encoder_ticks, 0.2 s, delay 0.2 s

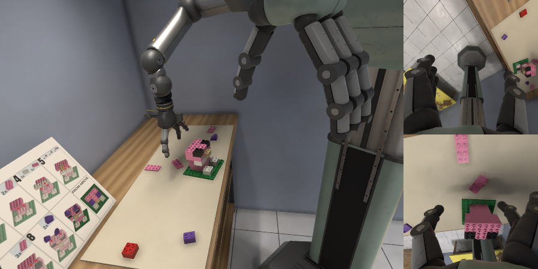R joints 69 87 -100 109 -62 -11 -107, 336 -498 127, -2 -1 -100, -80 -60 2, 106, tips 0 -63 145, 23 102 129, 0 60 147, -23 102 129. L joints 132 19 -110 114 -69 34 -86, 440 50 453, 0 0 -100, 0 -100 0, 126, tips 0 76 145, 23 -74 147, 0 -74 147, -23 -74 147. Torso joints 886. Base. Camera 673 204 555, -50 -73 -46, -79 60 -11
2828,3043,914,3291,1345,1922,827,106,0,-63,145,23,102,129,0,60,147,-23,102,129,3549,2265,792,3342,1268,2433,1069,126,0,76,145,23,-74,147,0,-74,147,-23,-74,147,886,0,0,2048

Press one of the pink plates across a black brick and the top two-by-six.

2871,2943,836,3045,1406,2019,715,80,0,-53,145,23,103,129,0,42,144,-23,102,129,3550,2266,792,3343,1268,2433,1069,126,0,76,145,23,-74,147,0,-74,147,-23,-74,147,886,0,0,2048
